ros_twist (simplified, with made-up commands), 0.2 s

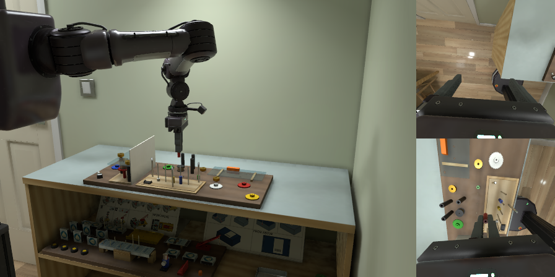R 471 -314 141, 0 1 -100, -99 -17 0, 10. L 480 421 289, 0 0 -100, 0 -100 0, 110. Base. Camera -648 -799 497, 92 31 -25, 32 -95 0

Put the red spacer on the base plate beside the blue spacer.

right_twist: {linear: {x: -0.126, y: -0.138, z: 0.008}, angular: {x: 0.00, y: -0.02, z: 0.00}}
right_gripper: {position: 0.000}
left_twist: {linear: {x: -0.002, y: -0.004, z: 0.002}, angular: {x: 0.00, y: 0.00, z: 0.00}}
left_gripper: {position: 0.110}
cmd_vel: {linear: {x: 0.000, y: 0.000}, angular: {z: 0.00}}
